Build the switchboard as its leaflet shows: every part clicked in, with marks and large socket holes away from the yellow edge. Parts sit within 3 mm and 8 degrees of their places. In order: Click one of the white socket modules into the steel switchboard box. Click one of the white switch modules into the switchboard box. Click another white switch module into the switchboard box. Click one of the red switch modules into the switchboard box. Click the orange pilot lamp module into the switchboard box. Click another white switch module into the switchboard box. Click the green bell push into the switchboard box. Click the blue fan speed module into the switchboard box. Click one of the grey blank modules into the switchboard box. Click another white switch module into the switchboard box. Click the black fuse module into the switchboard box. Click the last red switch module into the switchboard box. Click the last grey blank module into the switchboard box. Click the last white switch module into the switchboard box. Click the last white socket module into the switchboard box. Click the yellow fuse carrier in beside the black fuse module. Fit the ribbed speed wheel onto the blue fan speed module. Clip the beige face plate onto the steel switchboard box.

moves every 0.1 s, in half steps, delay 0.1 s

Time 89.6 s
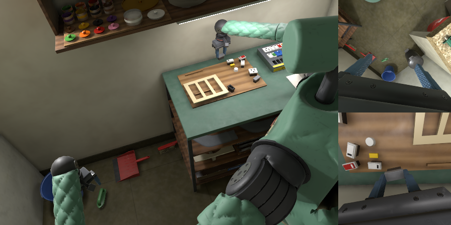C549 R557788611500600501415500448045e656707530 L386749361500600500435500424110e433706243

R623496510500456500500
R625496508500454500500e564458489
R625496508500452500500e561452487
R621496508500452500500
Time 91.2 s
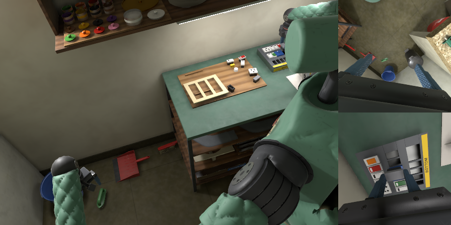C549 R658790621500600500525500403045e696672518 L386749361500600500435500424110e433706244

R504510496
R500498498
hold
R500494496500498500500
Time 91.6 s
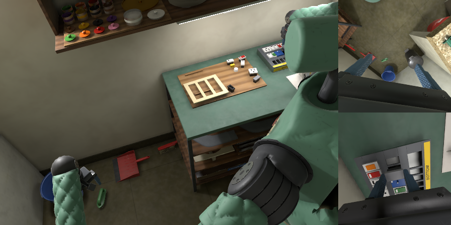C549 R659793621500600500526500403045e696673518 L386749361500600500435500424110e433706244

hold
hold
hold
hold
hold
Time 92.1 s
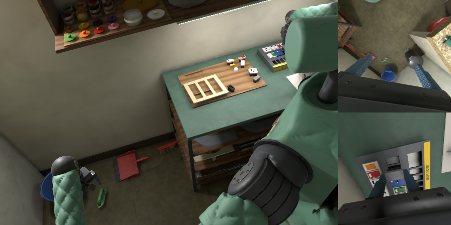C549 R659793621500600500526500404045e696673518 L386749361500600500435500424110e433706244

R498496496
hold
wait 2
R502504496
R502512496502500502500
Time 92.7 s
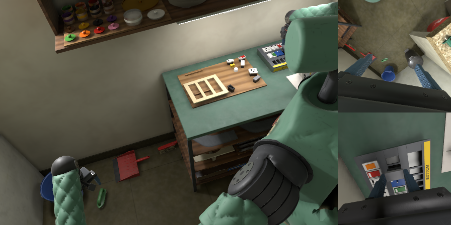C549 R658793621500600500526500404045e696673518 L386749361500600500435500424110e433706244

R502518496
R502520496
R500524496
R500524498
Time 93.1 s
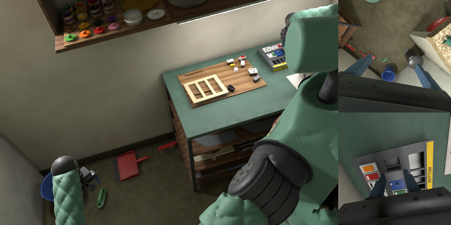C549 R659798621499600501526501404045e695677519 L386749361500600500435500424110e433706244

R500526498
R500528496
R500530496
R500524496
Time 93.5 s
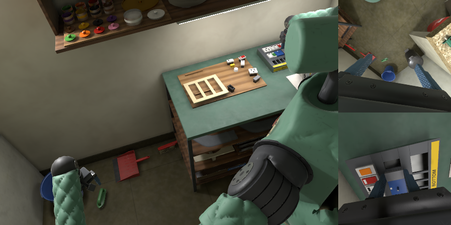C549 R659803621499600501526501404045e693681519 L386749361500600500435500424110e433706244

R500510496
R502498496
R502496496
hold
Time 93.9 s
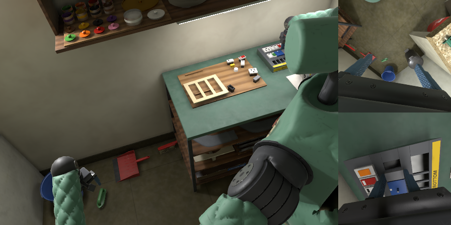C549 R659803621499600501526501404045e693680519 L386750361500600500435500424110e433706244

hold
hold
hold
hold
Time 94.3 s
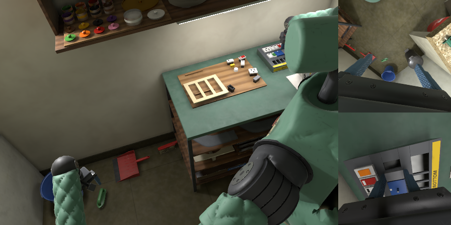C549 R659803621499600501526501404045e694680519 L386749361500600500435500424110e433706244

R500496496500500500510
hold
hold
hold
R500486498500500500507
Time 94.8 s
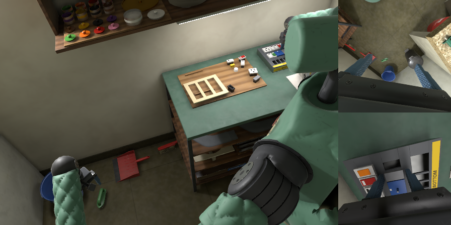C549 R659803621499600501526501404055e694679519 L386749361500600500435500424110e433706244

R500468498
R480452497500492500500
R444442493500478500500
R407450490500462500500
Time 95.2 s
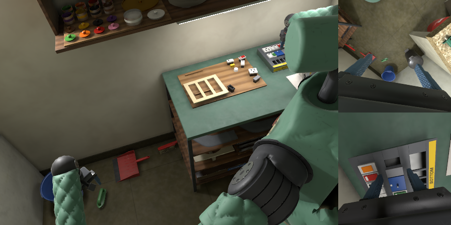C549 R655796620499600500531501405062e695675519 L386749361500600500435500424110e433706244

R385470491502450500500
R373488490500442500500
R373494490500438500500e453558522
R371496490502434500500e447560523
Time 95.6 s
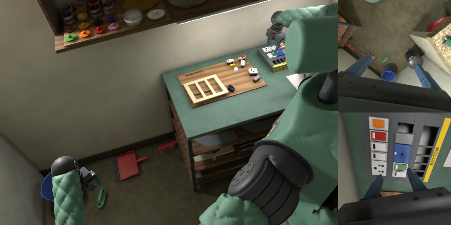C549 R626791619499600500570501429062e689682521 L386750361500600500435500424110e433706244

R373494490502434500500e441560523
R375496488500434500500e433560523
R375496490500434500500
R373496490502436500500
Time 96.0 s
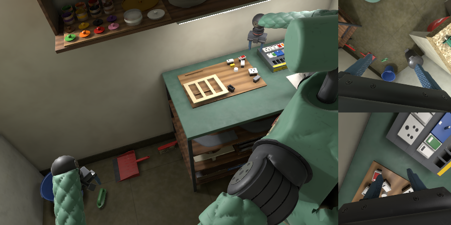C549 R601791617499600500594501467062e677693526 L386749361500600500435500424110e433706244

R373496490502440500500
R381500490500448500500
R400506493500458500500
R434512493502474500500
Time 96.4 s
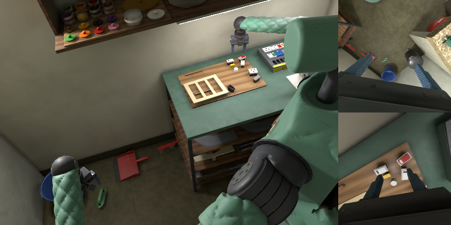C549 R572792615500600500599500513062e661703530 L386750361500600500435500424110e433706244

R468518494502488500500
R492516496
R502506498500498502500
R502500498
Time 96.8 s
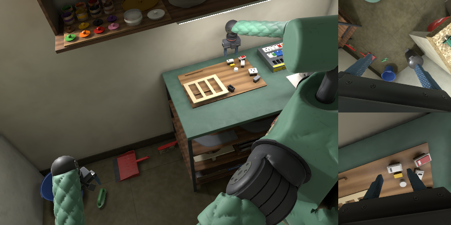C549 R568795615500600501598500518062e657706530 L386749361500600500435500424110e433705243

hold
hold
hold
hold
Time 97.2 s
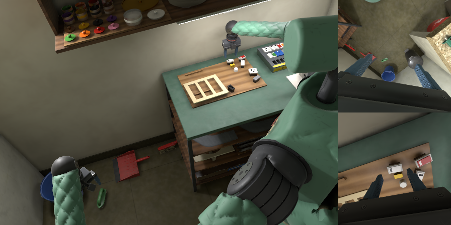C549 R567796615499600500598501519062e657706530 L386749361500600500435500424110e433706243

R504496498
hold
hold
hold
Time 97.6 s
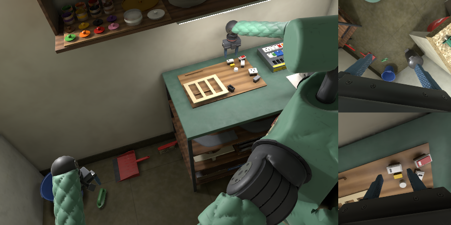C549 R568796615499600500598501519062e657706530 L386749361500600500435500424110e433705243

R500516496500500498500
R500538496
R500544498
R500536498
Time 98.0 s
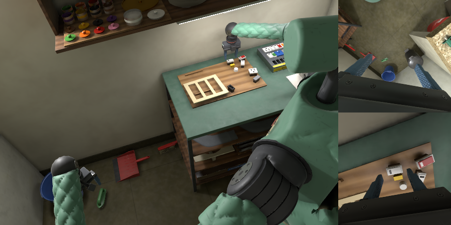C549 R568803615500600500598500519062e654710530 L386749361500600500435500424110e433706244

R500522496
R502506496500500500460
R502498498500500500460
R502498498500500500460
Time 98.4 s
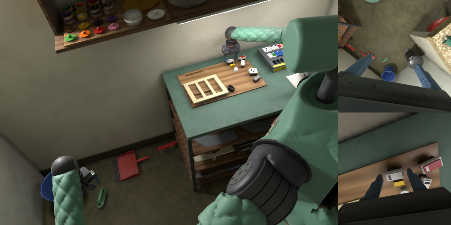C549 R568806615500600500598500519061e653711529 L386749361500600500435500424110e433705243

R500496498502500500460
R500496498502500500490
R502496498500500500490
R502494498500500500490
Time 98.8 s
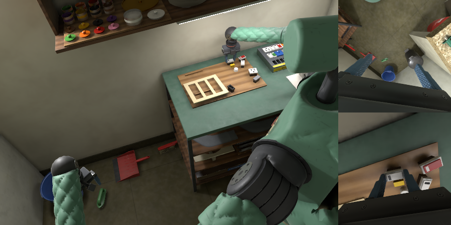C549 R568806615500600500598500519045e653711529 L386749361500600500435500424110e433706243

R500478498
R504456498500502500500
R518428497500508500500e516468507
R540412498500518500500e534456506
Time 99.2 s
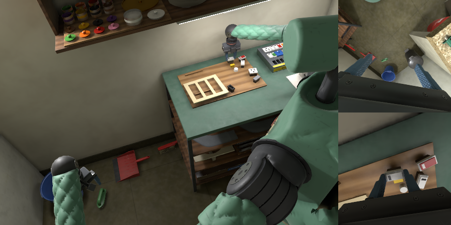C549 R570796615500600501599499515045e657707530 L386749361500600500435500424110e433705243

R576426502500532500500e550458498
R608454505498544502500e562458489
R622478506498552502500
R627492508500554500500
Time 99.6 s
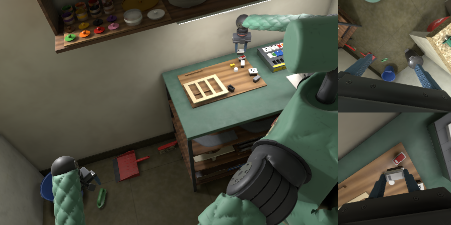C549 R590787616500600500599500485045e673695527 L386749361500600500435500424110e433706243

R631498508500558500500
R625496508500560500500
R626494506500562500500
R624494504500560500500
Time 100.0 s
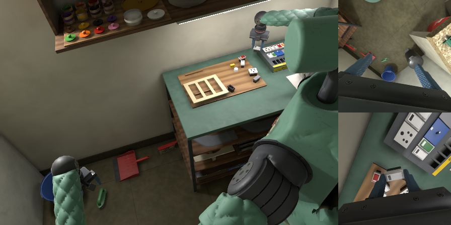C549 R618788619500600500582500443045e686684523 L386749361500600500435500424110e433706244

R630494506500560500500
R630496506500558500500
R626498504500556500500
R620500504500550500500
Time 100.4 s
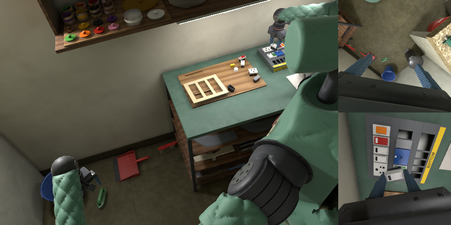C549 R646788621500600500549500413045e695673519 L386749361500600500435500424110e433706244

R606504505500542500500
R582512504500530498500
R550518500500518498500
R518518499
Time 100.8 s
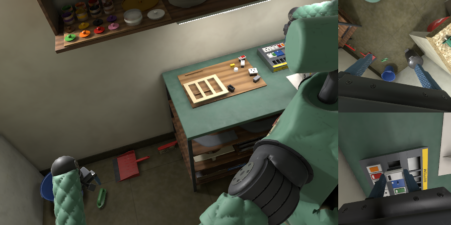C549 R665791622500600500527500404045e697670518 L386749361500600500435500424110e433706244

R502510498500502500500
R500500496
hold
hold
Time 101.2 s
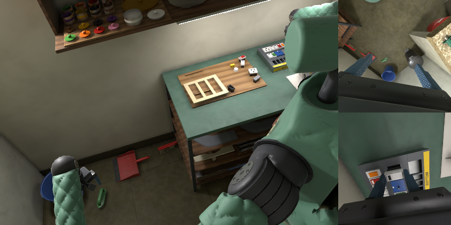C549 R665793622500600500526500403045e696672518 L386749361500600500435500424110e433706244

hold
hold
hold
R498496498
hold
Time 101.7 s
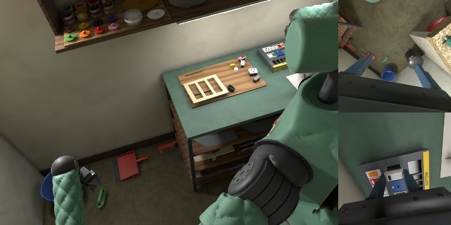C549 R665793622500600500526500403045e696672518 L386749361500600500435500424110e433706244

hold
hold
R502504496
R502514498502500500500
R502520498
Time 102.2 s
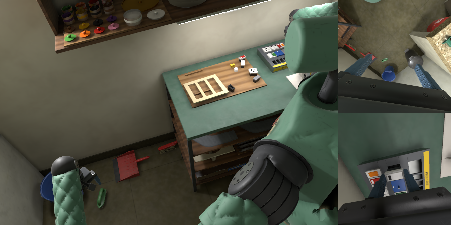C549 R665794622500600500526500403045e696673518 L386749361500600500435500424110e433706244

R500522498
R498524496
R500524496
R502526496
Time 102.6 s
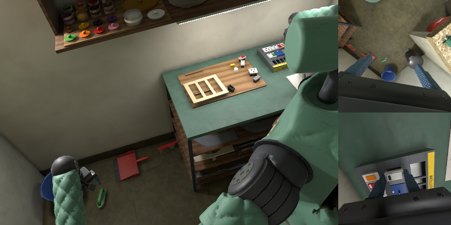C549 R665800622500600501526501403045e694677519 L386749361500600500435500424110e433706244

R502530496
R502528496
R502524498
R502510496
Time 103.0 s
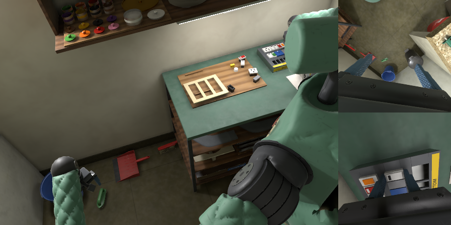C549 R665803622500600501526501403045e693681519 L386750360500600500435500424110e433706244

R502498496
R502496496
hold
hold
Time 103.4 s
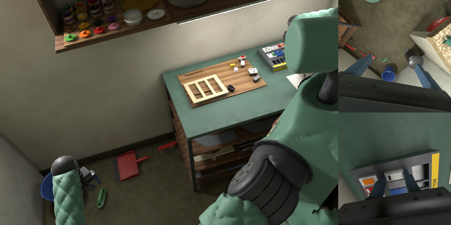C549 R665803622500600500526500403045e694680519 L386749361500600500435500424110e433706244

hold
R502496496500500500510
hold
hold
